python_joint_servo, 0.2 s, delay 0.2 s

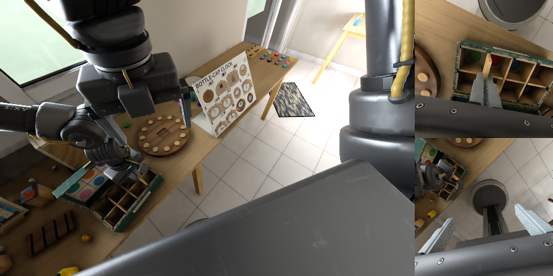R joints 137 3 -85 116 -71 44 -147, 317 5 445, 0 0 -100, 0 -100 0, 110. L joints 101 19 -121 123 -61 -6 -131, 411 155 114, 0 0 -100, -63 78 0, 4. Torso joints 736. Base. Head -20 54. Camera 118 -25 662, 55 -20 -81, -34 -94 0
right.servo_j([2.394, 0.054, -1.488, 2.023, -1.237, 0.775, -2.569])
right.gripper.move(0.110)
left.servo_j([1.758, 0.325, -2.115, 2.142, -1.070, -0.100, -2.290])
left.gripper.move(0.004)
torso.move(0.736)
base.move(0.000, 0.000, 0.000)
head.move(-0.352, 0.949)

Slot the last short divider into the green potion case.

right.servo_j([2.394, 0.052, -1.489, 2.021, -1.237, 0.775, -2.569])
left.servo_j([1.738, 0.286, -2.134, 2.149, -1.092, -0.173, -2.244])
left.gripper.move(0.000)
head.move(-0.350, 0.949)
